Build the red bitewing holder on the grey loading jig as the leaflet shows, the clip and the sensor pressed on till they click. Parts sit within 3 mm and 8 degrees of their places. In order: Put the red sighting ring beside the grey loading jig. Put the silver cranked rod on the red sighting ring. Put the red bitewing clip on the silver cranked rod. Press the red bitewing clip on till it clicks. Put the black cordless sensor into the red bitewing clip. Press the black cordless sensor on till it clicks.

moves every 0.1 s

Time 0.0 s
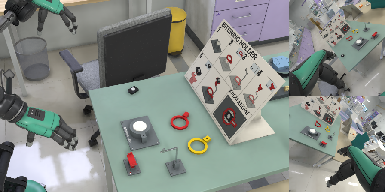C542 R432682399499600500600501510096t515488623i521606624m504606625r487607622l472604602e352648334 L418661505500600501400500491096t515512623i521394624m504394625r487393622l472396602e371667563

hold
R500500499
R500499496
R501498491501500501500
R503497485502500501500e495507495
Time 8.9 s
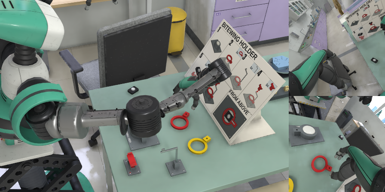C542 R534728485500600500420500560045t515516624i524577626m506577625r490540566l478539560e495678419 L452661557499600501411500454096t515512623i521394624m504394625r487393622l472396602e386667592

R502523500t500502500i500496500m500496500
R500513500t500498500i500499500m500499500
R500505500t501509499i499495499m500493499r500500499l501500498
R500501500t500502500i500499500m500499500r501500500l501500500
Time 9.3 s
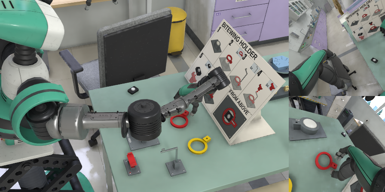C542 R535735485500600500420500560038t515520624i524573625m506572625r490540566l479539560e495681419 L452661556499600501411500454096t515512623i521394624m504394625r487393622l472396602e386667592

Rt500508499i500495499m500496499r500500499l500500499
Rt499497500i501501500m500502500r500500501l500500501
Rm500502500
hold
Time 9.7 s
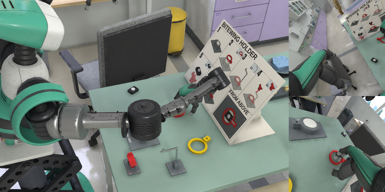C542 R535735485500600500420500560034t515522624i524571625m506572625r490540566l479539560e495681420 L452661557499600501411500454096t515512623i521394624m504394625r487393622l472396602e386667592

hold
R499499500r500500499
R499495501t500505500i500496500m500496500
R499491504500499500500
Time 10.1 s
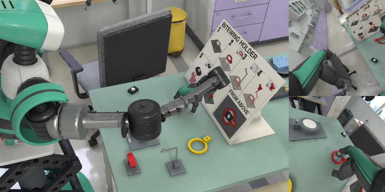C542 R534734485500600500420500560032t515523624i524570625m506571625r490540566l479539560e495681419 L452661556499600501411500454096t515512623i521394624m504394625r487393622l472396602e386667592

R498491513500496500500t500501500i500499500m500499500
R497493522500494500500t501509498i499496499m500496499r500500499l500500499
R496496526500494500500t500501500i500499500m500499500r500500501e500497529
R496499526500495500500t501508498i499496499m500496499r500500499
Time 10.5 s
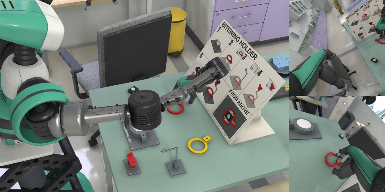C542 R533731495500600500415500553024t515528623i524567625m506568625r490540566l478539559e495680428 L452661557499600501411500454096t515512623i521394624m504394625r487393622l472396602e386667592

R497503519500496499500t502517495i499491498m500491497r500500497l501500498
R499507510t500501500i500499500m500499500r500501500l501500500
R500505503t499492503i501504502m500503502r500500501l500500501
R500502500i501506502r500500502
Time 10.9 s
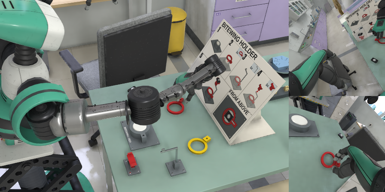C542 R533733499500600500414500551021t515530624i524566625m506566625r490540565l479539559e495681435 L452661556499600501411500454096t515512623i521394624m504394625r487393622l472396602e386667592

hold
R500501500
Rt500499500
hold
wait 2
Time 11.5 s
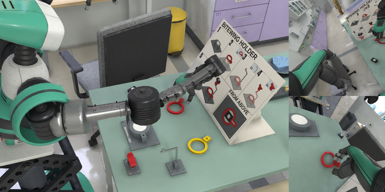C542 R533734499501600500414500551026t515526625i524568626m506567625r490540566l478539560e495681435 L452661557499600501411500454096t515512623i521394624m504394625r487393622l472396602e386667592

R499494501
R499490505
R498492514500500501500
R497498520
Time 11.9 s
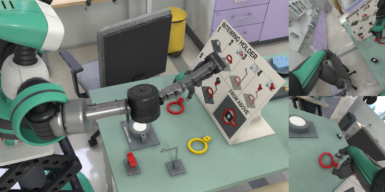C542 R532731501500600500414500551026t515526625i524568626m506567625r490540566l478539560e494680438 L452661556499600501411500454096t515512623i521394624m504394625r487393622l472396602e386667592

R497504518
R498508511
R500507504
R500503500
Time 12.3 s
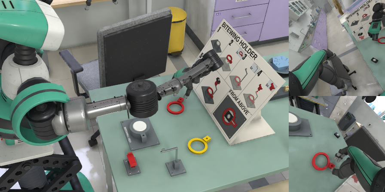C542 R532733507499600500414500551026t515526625i524568626m506567625r490540566l478539560e493682444 L452661557499600501411500454096t515512623i521394624m504394625r487393622l472396602e386667592

hold
hold
R500500500
hold
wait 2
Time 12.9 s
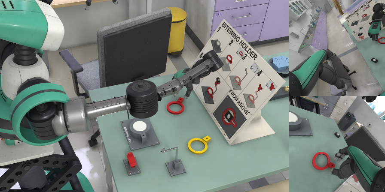C542 R532734507500600500414500551026t515526625i524568626m506567625r490540566l478539560e493682443 L452661557499600501411500454096t515512623i521394624m504394625r487393622l472396602e386667592

R500506500500499500500
R501512500
R500514500
R500512500
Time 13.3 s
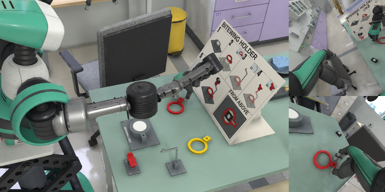C542 R532738507499600500414500550026t515526625i524568626m506567625r490540566l478539560e493685444 L452661557499600501411500454096t515512623i521394624m504394625r487393622l472396602e386667592

R500508500
hold
hold
Rt500504500i500496500m500497500
Rt500506500i500494500m500495500
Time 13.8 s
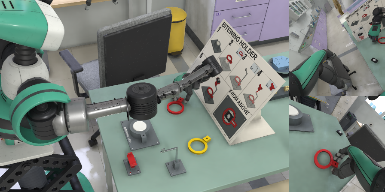C542 R532740507500600500414500550025t515527625i524567626m506567626r490540566l478539560e493686445 L452661557499600501411500454096t515512623i521394624m504394625r487393622l472396602e386667592

Rt500506500i500494500m500495500
Rt500505500i500494500m500495500
Rt500501500m500495500
Rt500502499i499498499m500499499
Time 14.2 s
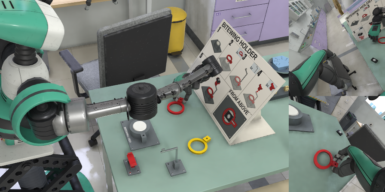C542 R532740507500600500414500550015t515530625i524561626m506561626r490540566l478539560e493686445 L452661557499600501411500454096t515512623i521394624m504394625r487393622l472396602e386667592

Rt501508498i499497499m500498499r500500499l501500499
Rt501513496i499496498m500497498r500500497l501500497
Ri499495498m500496498
Ri499494498m500495498r500500497l501500497
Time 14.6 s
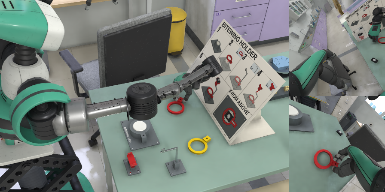C542 R532740507500600500414500550014t515533624i524561625m506562625r490540563l479539557e493686445 L452661557499600501411500454096t515512623i521394624m504394625r487393622l472396602e386667592

Rr500500497l501500497
Rr500500497
Rr500500497l500500498
R499499500r500500497l500500498
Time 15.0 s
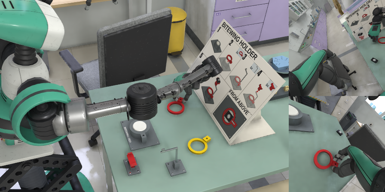C542 R532740507500600500414500550014t515533624i524561625m506562625r491540560l479539554e493686445 L452661557499600501411500454096t515512623i521394624m504394625r487393622l472396602e386667592

R499495499500503499500
R499491496500507499500e504489481
R496490489500516500500r499501499l500501499e506486459
R493490483501525500500e505486439
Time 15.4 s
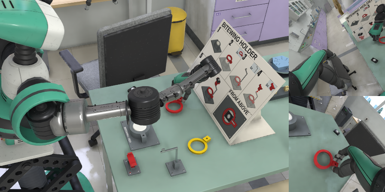C542 R531737504500600499423501564014t515533624i524561626m506562625r490540558l479540552e495682435 L452661557499600501411500454096t515512623i521394624m504394625r487393622l472396602e386667592

R490491478501531500500e500487431
R489491476501534500500r500501499l500501499e493487433
R489493476501535500500e487488438
R489493476501535500500
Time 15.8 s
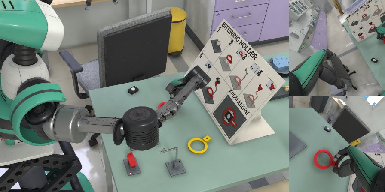C542 R526734494501600500464501593014t515533624i524561626m506562625r490541557l478541551e493676407 L452661556499600501411500454096t515512623i521394624m504394625r487393622l472396602e386667592

R488493476501535500500r500501499l500501499
R488493477501535500500
R488494477501534500500
R488494476501534501500e476496465
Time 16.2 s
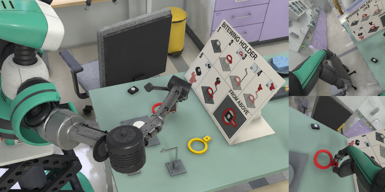C542 R522731484501600500515500599014t515533624i524561626m506562625r490542556l478542551e484674387 L452661556499600501411500454096t515512623i521394624m504394625r487393622l472396602e386667592

R489494477501534501500
R489493478500535500500
R489494477500535500500e482511477
R489494477500535500500e485513481
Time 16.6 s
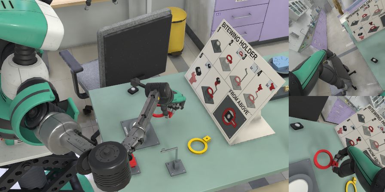C542 R517729474501600501561498579014t515533624i524561626m506562625r490542556l478542551e474676375 L452661557499600501411500454096t515512623i521394624m504394625r487393622l472396602e386667592

R490494476500535500500e488510487
R490494477500535500500
R491495479500531501500
R492496482499525501500
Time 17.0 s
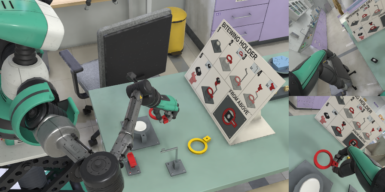C542 R512726465502600502591498542014t515533624i524561626m506562625r490542556l478542551e470679370 L452661556499600501411500454096t515512623i521394624m504394625r487393622l472396602e386667592

R496497489499515500500
R499499496499506500500
hold
hold
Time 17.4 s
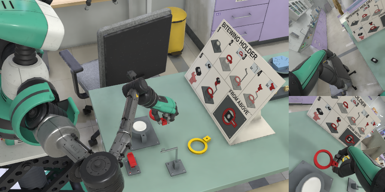C542 R512726463502600501594498534014t515533624i524561626m506562625r490542556l478542551e470679370 L452661556499600501411500454096t515512623i521394624m504394625r487393622l472396602e386667592

hold
R500499500499500500500 B492503496
B478507490
B466511484
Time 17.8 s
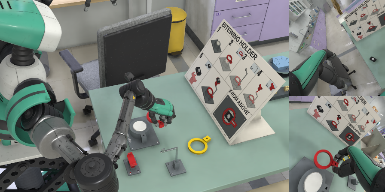C542 R507727459501600499595499532014t515533624i524561626m506562625r490542556l478542551e464679368 L449662555499600500411499455096t515512623i521394624m504394625r487393622l472396602e383667591

B462513482
B467511484
B480506491
hold
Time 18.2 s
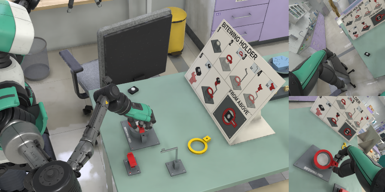C542 R492725452503600500596498528014t515533624i524561626m506562625r490542556l478542551e446679363 L437660549500600501409501459096t515512623i521394624m504394625r487393622l472396602e375667589

hold
hold
hold
R496497499
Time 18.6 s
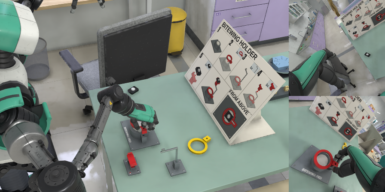C542 R493726452502600500596498528014t515533624i524561626m506562625r490542556l478542551e447679363 L439661549499600501409500459096t515512623i521394624m504394625r487393622l472396602e375667589

Rt502510497m499494497r500501500
hold
hold
hold
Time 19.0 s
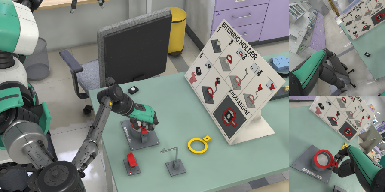C542 R494726452502600500596499528014t515532624i524561626m506561625r490543556l478542551e446679363 L439661550499600501409500459096t515512623i521394624m504394625r487393622l472396602e375667589

hold
R500501500
R501504500501500501500m500496499
R502505500501500502500
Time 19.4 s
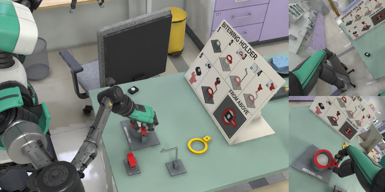C542 R494727452501600500596499528014t515532624i524561626m506561625r490543556l478542551e446679362 L439661550499600501409500459096t515512623i521394624m504394625r487393622l472396602e375667589

R502505499501500502500
R502505499501500502500
R501505499501500502500
R501504500
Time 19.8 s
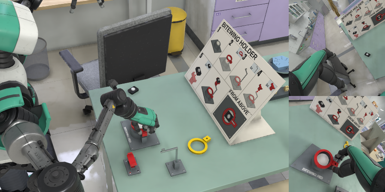C542 R494729452498600502596502528014t515532624i524561626m506561625r490543556l478542551e446680362 L439661550499600501409500459096t515512623i521394624m504394625r487393622l472396602e375667589

R501504500
R500503500t500510497m500495498
R500502500
R500501500
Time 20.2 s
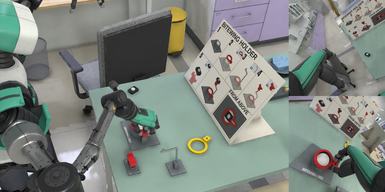C542 R494731452498600502596502528014t515532624i524561625m506561625r490543556l478542551e446680362 L439661550499600501409500459096t515512623i521394624m504394625r487393622l472396602e375667589

R500501500
R500502500
R500503500
R500503500
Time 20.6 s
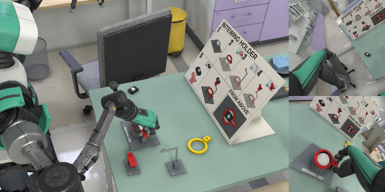C542 R495731452498600502596501528014t515532624i524561625m506561625r490543556l478542551e446680362 L439661550500600501409500459096t515512623i521394624m504394625r487393622l472396602e375667589

R500499500
hold
R500500500
hold
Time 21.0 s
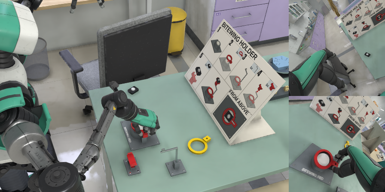C542 R495731452498600502596502528014t515532624i524561625m506561625r490543556l478542551e446680362 L439661550499600501409500459096t515512623i521394624m504394625r487393622l472396602e375667589

hold
hold
R499497500
R499494500
R500493500
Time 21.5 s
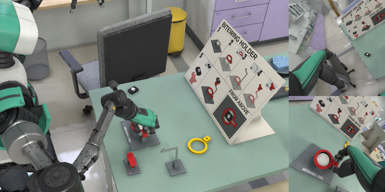C542 R494730452498600502596502528014t515532624i524561625m506561625r490543556l478542551e446680362 L439661550499600501409500459096t515512623i521394624m504394625r487393622l472396602e375667589

R500494500
R500496500500501500500
hold
R500499500
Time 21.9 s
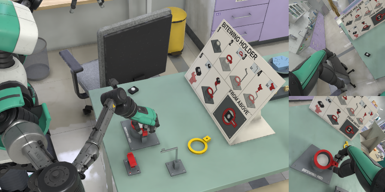C542 R494728452498600502596502528014t515532624i524561625m506561625r490543556l478542551e446680362 L439661550499600501409500459096t515512623i521394624m504394625r487393622l472396602e375667589

hold
R500500500
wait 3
R499501500
R498502500501499500500
R497503500
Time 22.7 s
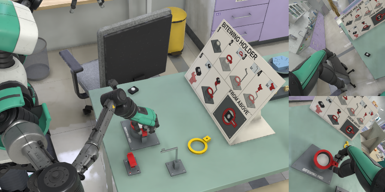C542 R494729452498600502596501528014t515532624i524561625m506561625r490543556l478542551e446680362 L439661550499600501409500459096t515512623i521394624m504394625r487393622l472396602e375667589

R498503499
R500503499
R501503500
R501502500
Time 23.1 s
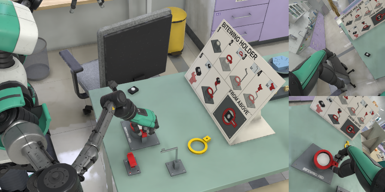C542 R494731452498600502596502528014t515532624i524561625m506561625r490543556l478542551e446681362 L439661550499600501409500459096t515512623i521394624m504394625r487393622l472396602e375667589

R501501500
R500502500
R499503500
R499502500
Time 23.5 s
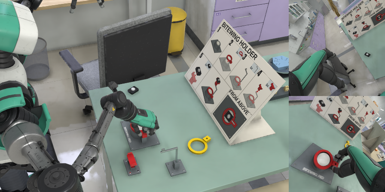C542 R494731452498600502596501528014t514532624i524561625m506561625r490543556l478542551e446681362 L439661550500600501409500459096t515512623i521394624m504394625r487393622l472396602e375667589

R500502500
R500500500
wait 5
Rt501506499i500497499m500497499
Rt500501500i500499500m500499500
Rt500499500i500501500m500501500
Rt500499500i500502500m500502500
Rt500498500i500502500m500502500
Ri500502500m500502500
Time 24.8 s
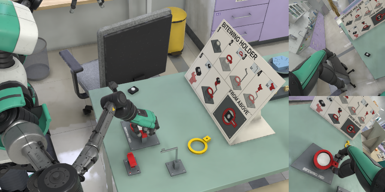C542 R494731452498600502596502528019t514529624i524563626m506563625r490543556l478542551e446681362 L439661550499600501409500459096t515512623i521394624m504394625r487393622l472396602e375667589

Rm500501500
Ri500502500m500501500r500500503l500498504
R500496500t501497500i500504500m500504500r500499504l500499503
R500489500r500498507l501498505
R501483497500495499500t501502500i500498500m500499500r500498507l501499506
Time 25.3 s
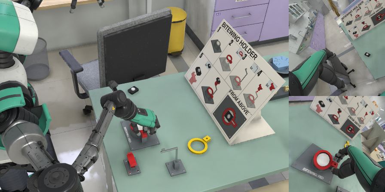C542 R494729452498600503596501528025t515527625i524567626m506567625r490541560l478540554e446681362 L439661550499600501409500459096t515512623i521394624m504394625r487393622l472396602e375667589

R504480493499484499500t500508498i499495499m500495499r500499504l501499504
R508481489499476500500t500505500i500495500m500496500r500500503l500500503
R511483486500472500500t500502500i500499500m500499500
R513485483500471500500t500504499i500498499m500499499r500500499l500500499
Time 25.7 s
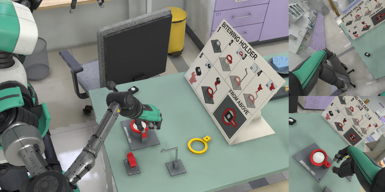C542 R497722448498600501583501556015t515532624i524562625m506563625r490540566l479539559e441684358 L439661549500600501409500459096t515512623i521394624m504394625r487393622l472396602e375667589

R514487482500471499500t500499500i500499500m501500500r499500500l500500501
R514488482500471499500t500503499i500497500m500498500r500500499l501500500
R514489482500471500500t501506498i499496499m500497499r500500497l500501498
R514488482499470500500t500498501i500501500m500500501r500500501l500500501
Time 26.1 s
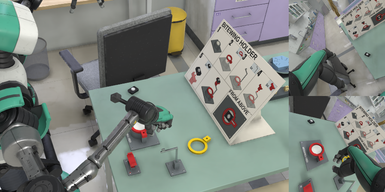C542 R503716441498600501552500586010t515536623i523559625m506561624r490541564l479539558e439685357 L439661550500600501409500459096t515512623i521394624m504394625r487393622l472396602e375667589

R514488482499470499500m500501501l500500501
R514489481500471499500r500500502
R514489481500471499500
R514489482499471499500e518484516
